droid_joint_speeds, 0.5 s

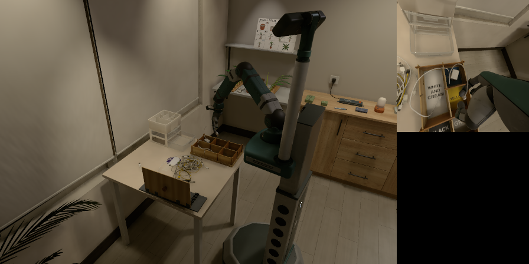R joints 25 51 92 34 22, 540 -197 187, -37 42 -83, 57 -60 -56, 5, tips 16 37 111, 21 70 123, 6 45 63. Torso joints 756. Base. Camera -329 1239 1151, 50 -70 -51, -82 -58 0

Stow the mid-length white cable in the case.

[0.01, -0.05, 0.08, -0.12, -0.61, 0.93, 0.000, 0.000, 0.000, 0.000, 0.004, 0.002, 0.000, 0.000, 0.000, 0.000, 0.000, 0.000, 0.000]
